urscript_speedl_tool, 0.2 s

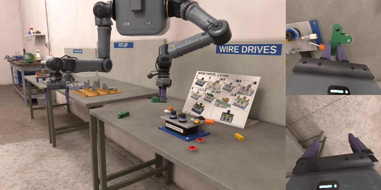R -472 305 1250, 0 100 -4, -92 -2 -40, 94. L 106 304 1301, -6 100 -6, -30 4 95, 20. Base. Camera 442, 0 21 98, 100 1 0

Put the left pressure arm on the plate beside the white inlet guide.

speedl(in_tool([0.000, 0.000, 0.000, 0.00, 0.00, 0.00]), a=5) # right
rq_move(0) # right
speedl(in_tool([-0.029, -0.065, -0.025, 0.07, 0.05, -1.10]), a=5) # left
rq_move(255) # left
set_base([0.000, 0.000, 0.00])
